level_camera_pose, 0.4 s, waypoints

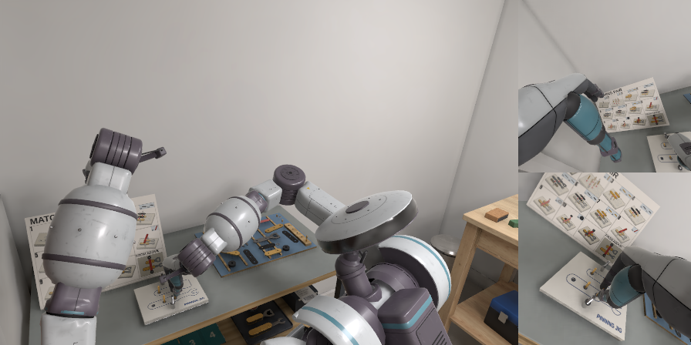R -250 823 901, -6 99 9, -56 -10 82, 0, tips 21 46 153, 25 66 155, 9 55 79. L -367 435 793, -11 97 23, 71 24 -67, 119, tips 22 14 152, 30 -130 154, 6 -130 154. Base. Camera 884, 1 40 92, 100 -3 0
R437706475494599509444490582000t500500500i500500500m500500500 L408609448489597523571524433119t500500500i500500500m500500500 B500500500

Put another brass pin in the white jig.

R437707475t502513496i502487495
